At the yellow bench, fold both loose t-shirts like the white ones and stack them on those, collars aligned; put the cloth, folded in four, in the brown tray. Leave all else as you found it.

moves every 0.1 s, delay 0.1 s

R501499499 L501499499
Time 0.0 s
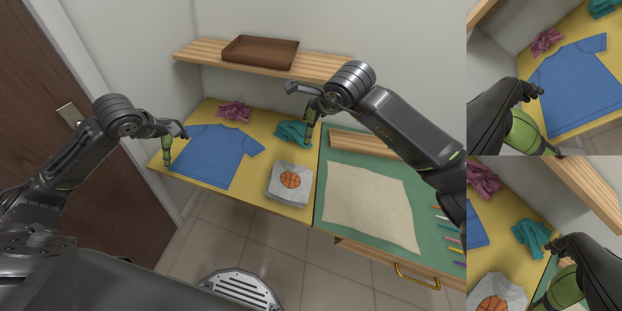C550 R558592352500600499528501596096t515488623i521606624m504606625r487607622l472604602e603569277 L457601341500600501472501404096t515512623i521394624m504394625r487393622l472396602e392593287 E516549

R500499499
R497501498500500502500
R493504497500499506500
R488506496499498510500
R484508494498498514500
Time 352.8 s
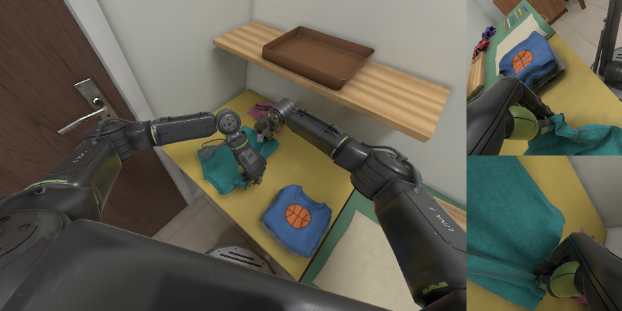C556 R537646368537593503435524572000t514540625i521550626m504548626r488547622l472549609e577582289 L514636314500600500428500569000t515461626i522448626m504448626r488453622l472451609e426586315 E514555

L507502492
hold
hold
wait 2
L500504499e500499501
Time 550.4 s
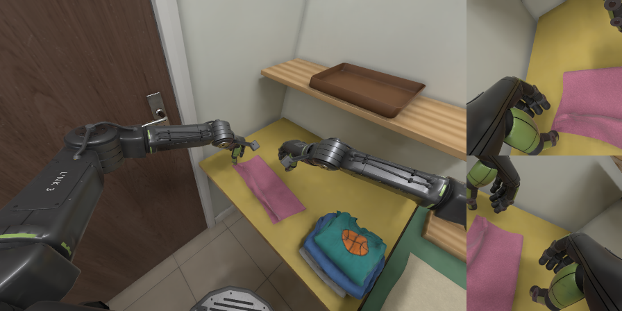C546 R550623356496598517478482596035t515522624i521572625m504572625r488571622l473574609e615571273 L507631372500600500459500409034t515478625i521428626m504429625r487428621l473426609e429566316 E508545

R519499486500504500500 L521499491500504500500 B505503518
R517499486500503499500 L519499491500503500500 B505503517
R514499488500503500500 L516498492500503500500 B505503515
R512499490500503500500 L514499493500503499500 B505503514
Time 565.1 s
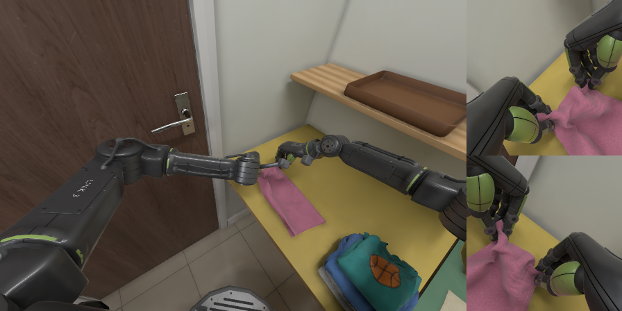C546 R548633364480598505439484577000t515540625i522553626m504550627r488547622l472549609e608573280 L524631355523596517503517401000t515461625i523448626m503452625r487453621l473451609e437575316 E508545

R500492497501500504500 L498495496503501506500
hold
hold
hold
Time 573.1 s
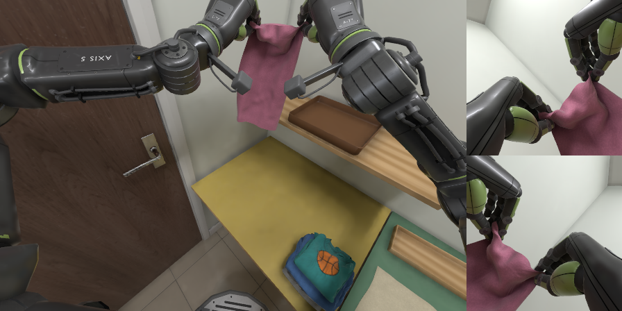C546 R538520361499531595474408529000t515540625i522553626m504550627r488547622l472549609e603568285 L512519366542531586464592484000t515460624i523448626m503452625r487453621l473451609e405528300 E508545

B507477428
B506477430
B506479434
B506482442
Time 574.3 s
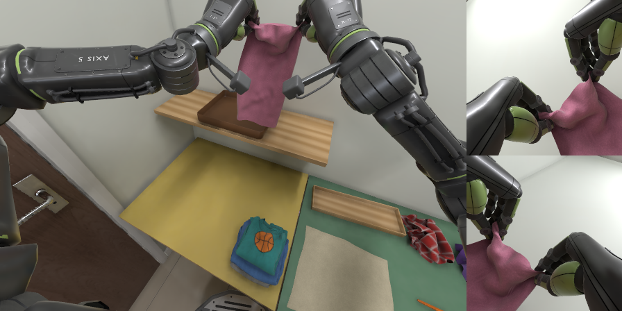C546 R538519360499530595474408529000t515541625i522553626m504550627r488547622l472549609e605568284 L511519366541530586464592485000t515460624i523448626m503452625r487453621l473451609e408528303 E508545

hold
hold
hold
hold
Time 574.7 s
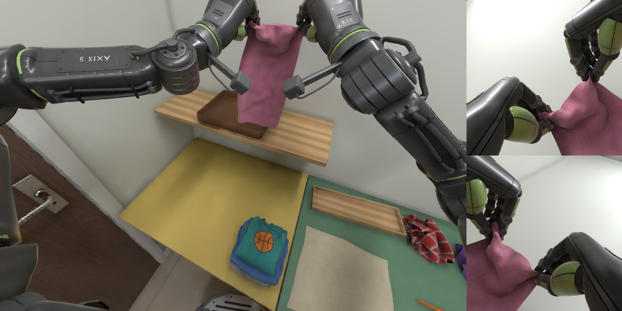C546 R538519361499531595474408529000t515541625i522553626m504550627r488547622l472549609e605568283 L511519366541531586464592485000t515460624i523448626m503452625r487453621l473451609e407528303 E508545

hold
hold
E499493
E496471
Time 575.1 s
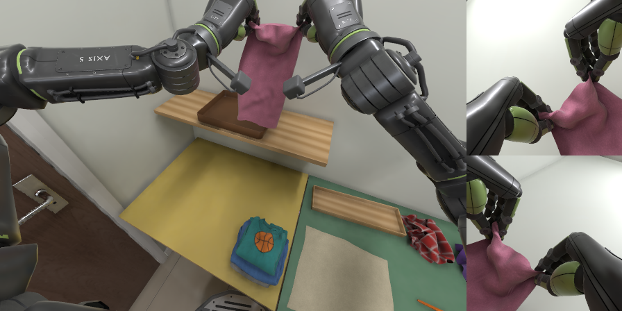C546 R538519360499531595474408529000t515541625i522553626m504550627r488547622l472549609e605568283 L511519366541531586464592485000t515460624i523448626m503452625r487453621l473451609e407528303 E508545

E493444
E491427
E491431
E494454
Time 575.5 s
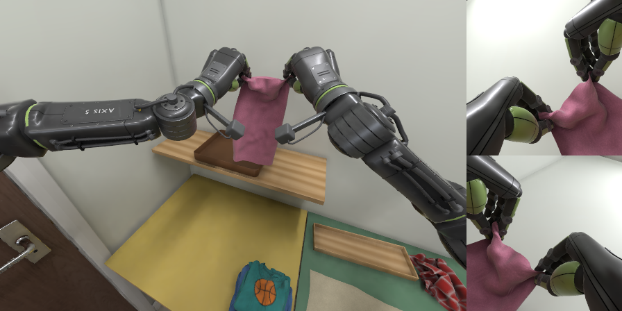C533 R534525360496531595473408529000t515541625i522553626m504550627r488547622l472549609e603574285 L507524365539531587465592484000t515460624i523448626m503452625r487453621l473451609e405534299 E506532

hold
hold
hold
hold
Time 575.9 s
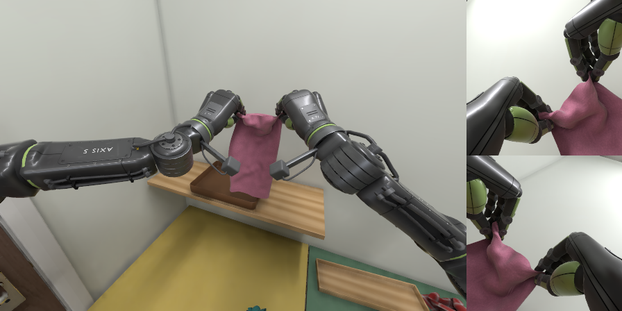C526 R532528360495531595472408528000t515541625i522553626m504550627r488547622l472549609e602576286 L505527365538531587465592483000t515460624i523448626m503452625r487453621l473451609e404537297 E505525

hold
hold
hold
hold
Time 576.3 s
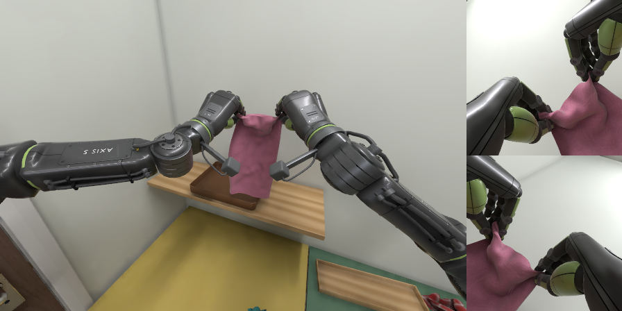C526 R532528360495531595472408528000t515541625i522553626m504550627r488547622l472549609e602577286 L505527365538531587465592483000t515460624i523448626m503452625r487453621l473451609e404537297 E505525

hold
hold
hold
hold
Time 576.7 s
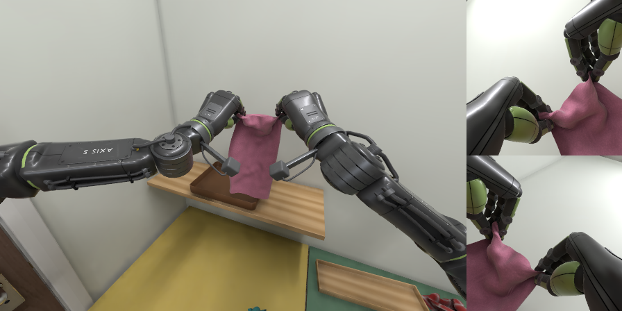C526 R532528360495531595472408528000t515541625i522553626m504550627r488547622l472549609e602577286 L505527365538531587465592483000t515460624i523448626m503452625r487453621l473451609e404537297 E505525

hold
hold
hold
hold
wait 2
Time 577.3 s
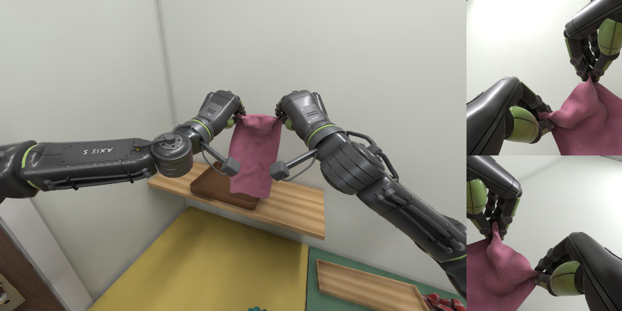C526 R532528360495531595472408528000t515541625i522553626m504550627r488547622l472549609e602577286 L505527365538531587465592483000t515460624i523448626m503452625r487453621l473451609e404537297 E505525

hold
hold
hold
R496498507500501500500 L496499508500501500500
R492497516500502500500 L492499518500502500500
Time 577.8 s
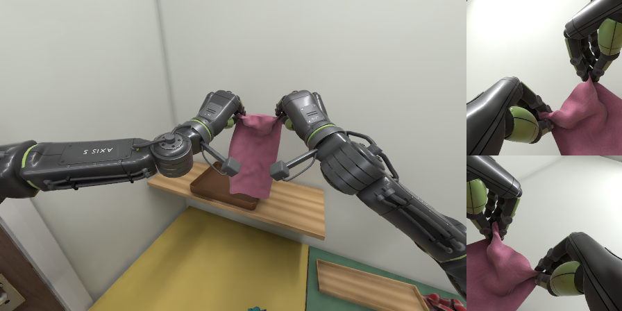C526 R532528360495531595472408528000t515541625i522553626m504550627r488547622l472549609e602577286 L505527365538531587465592483000t515460624i523448626m503452625r487453621l473451609e404537297 E505525

R490497519500502500500 L490500523500502500500
R490498519500502500500 L490499522500502500500
R491498518501503500500 L491498520500503500500
R492497517501503500500 L492498520501503500500e502508504
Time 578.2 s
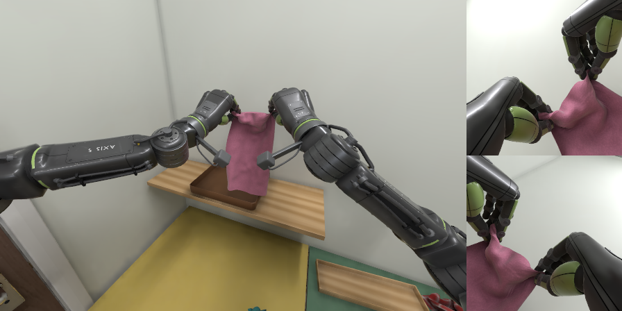C526 R528527368498531595473408529000t515541625i522553626m504550627r488547622l472549609e596576291 L502527374540531586464592484000t515460624i523448626m503452625r487453621l473451609e403541297 E505525

R492496517500502500500 L492498520501502500500
R492496518500502500500 L492498520500502500500
R492497518501503500500 L492498521500502500500
R492498518e483495508 L491499521501502500500
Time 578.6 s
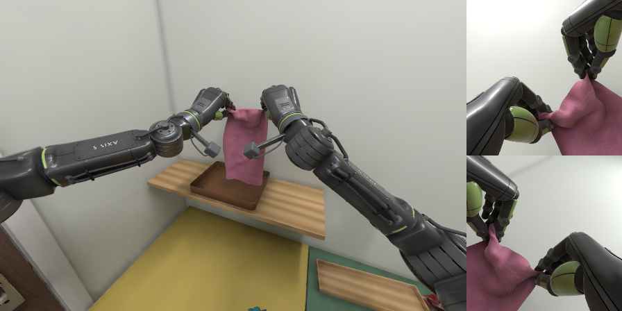C526 R525526377501531595474408530000t515541625i522553626m504550627r488547622l472549609e588575295 L498527384544531585464592485000t515460624i523448626m503452625r487453621l473451609e404544299 E505525

R492497518500502500500e484494507 L491499521501502499500
R492497518500502500500e483494507 L492499521500502500500
R495498516501503501500e484496506 L495500519500502500500
R499499515e488499504 L498500517500502500500
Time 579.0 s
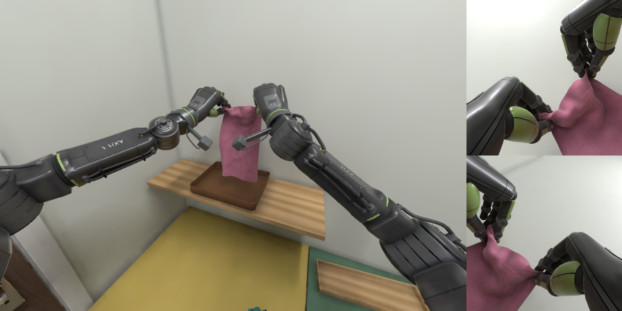C526 R521526386505531595475408531000t516541625i522554626m504550627r488547622l472549609e581573298 L494527394546530583463592487000t515460624i523448626m503452625r487453621l473451609e407550302 E505525

R500500515500502500500 L500501517500502500500
R501500515500503500500 L501501518501502500500
R500499515 L500501518501502500500
R500499515500502500500 L500501517500502500500
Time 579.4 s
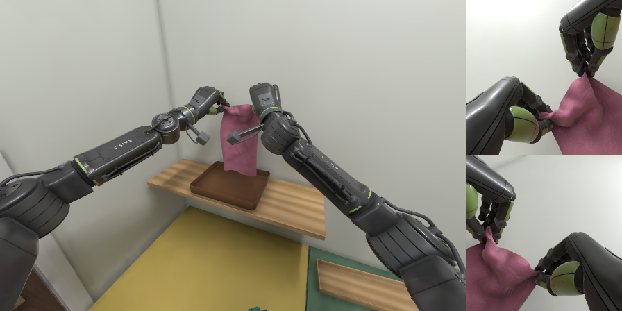C526 R520526394509530595477408532000t516541625i522554626m504550627r488547622l472549609e576571300 L494527402549530582463592489000t515460624i523448626m503452625r487453621l473451609e413557306 E505525

R500499515500503500500 L500501517500502500500
R499500515 L500501517500502500500
R500500515500502500500 L499502517500502500500
R500500514500502500500 L500502516501502500500
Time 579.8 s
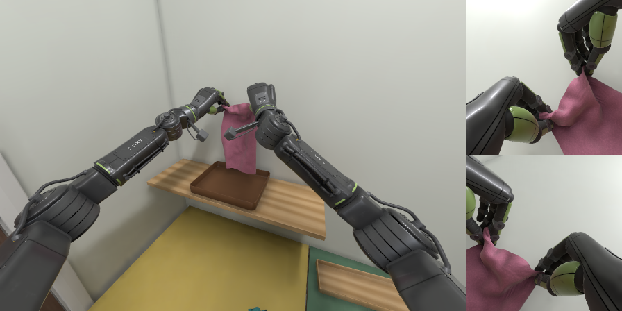C526 R520527401511531595478408532000t516541625i522554626m504550627r488547622l472549609e570570301 L494529411552531580462592489000t515460624i523448626m503452625r487453621l473451609e423562310 E505525

R501503509 L501505510500501500500
R502506503 L502507504
R502508501 L502507501
R502507500500501501500 L501508501500500500500
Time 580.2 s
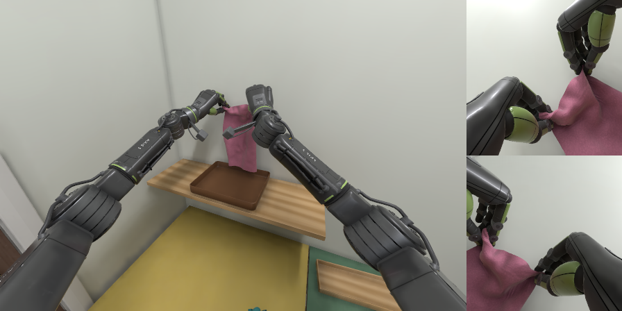C526 R520529406513531594478408533000t516541625i522554626m504550627r488547622l472549609e566569302 L494531417554531578462592490000t515460624i523448626m503452625r487453621l473451609e431564312 E505525

R502508501499501501500 L501509501499500500500
R502508502499500500500 L501508501
L501504500
hold
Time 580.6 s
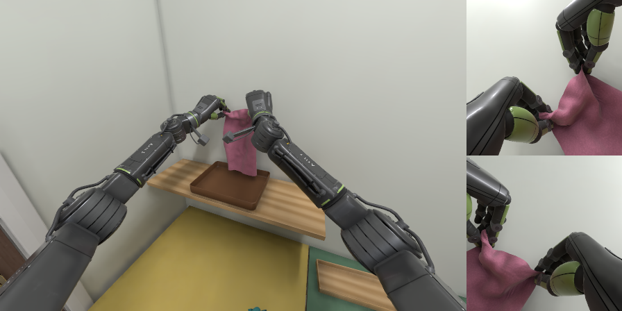C526 R520533408513532594479408534000t516541625i522554626m504550627r488547622l472549609e566572302 L494536418554531578462592489000t515460624i523448626m503452625r487453621l473451609e433566312 E505525

hold
hold
hold
R501499498
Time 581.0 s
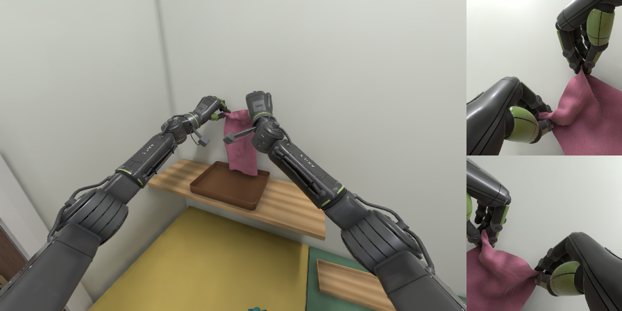C526 R520533408513532594479408534000t516541625i522554626m504550627r488547622l472549609e566572302 L494536419554531578462592489000t515460624i523448626m503452625r487453621l473451609e433566312 E505525

hold
hold
hold
hold
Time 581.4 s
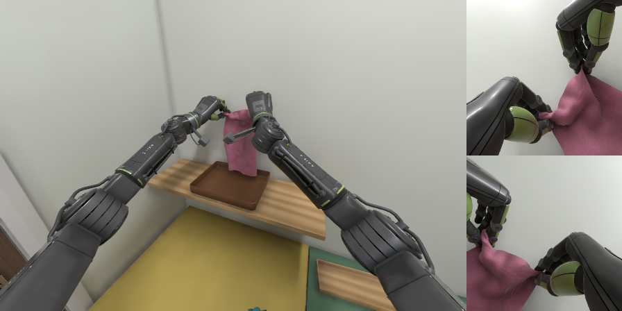C526 R520533408513532594479408534000t516541625i522554626m504550627r488547622l472549609e566572302 L494536419554531578462592489000t515460624i523448626m503452625r487453621l473451609e433566312 E505525

hold
hold
hold
hold
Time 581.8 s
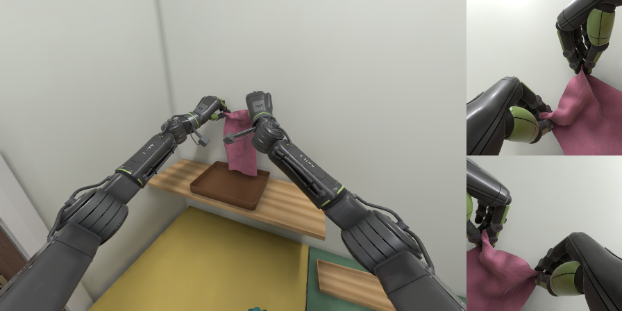C526 R520533408513532594479408534000t516541625i522554626m504550627r488547622l472549609e566572302 L494536419554531578462592489000t515460624i523448626m503452625r487453621l473451609e433566312 E505525

R501501496e503497500 L500500495499500501500
R500503493499500500500e503500500 L499503492
R500504492499500501500 L499503491
R500505492499500501500 L498504492499500500500
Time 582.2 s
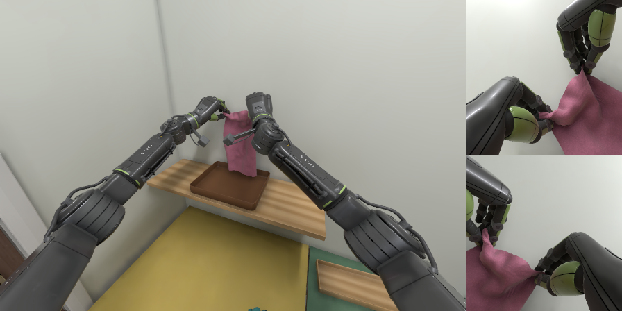C526 R520534407513532594479409535000t516541625i522554626m504550627r488547622l472549609e567572301 L494537417554532578462592488000t515460624i523448626m503452625r487453621l473451609e431567312 E505525

R499504491499500500500 L498502490
R498504489498500500500 L497503488499500501500
R497503487 L496503487498500501500
R497503487499500501500 L496502486
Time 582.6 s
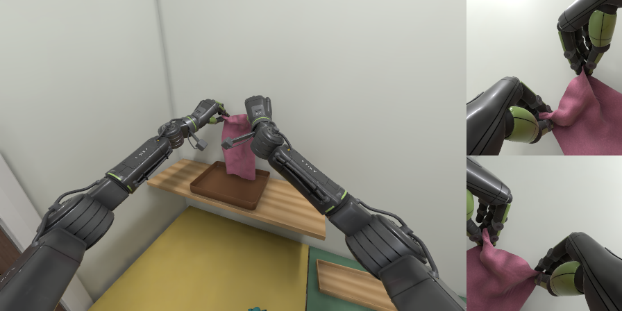C526 R519536403513534593480409537000t516541625i522554626m504550627r488547622l472549609e568574301 L493539414554534577461591487000t515460624i523448626m503452625r487453621l473451609e425568310 E505525

R497503488498500501500 L496502486499500501500
R497504488 L497503487498500501500
R498506488499500501500 L497505487498500501500
R498509487498500501500 L497509487498500501500
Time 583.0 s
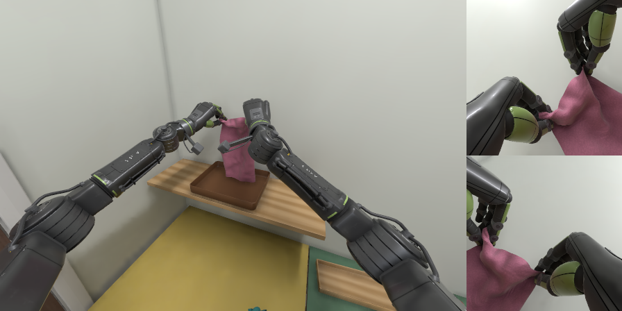C526 R517539399513537592481410538000t516541625i522554626m504550627r488547622l472549609e569577300 L491541409553536577460591485000t515460624i523448626m503452625r487453621l473451609e417568308 E505525

R498510487 L497509487498500501500
R497510488498500500500 L497509488498500501500
R497510488497500501500e501504499 L497509488498500501500
R498510487e504504498 L497510487498501501500
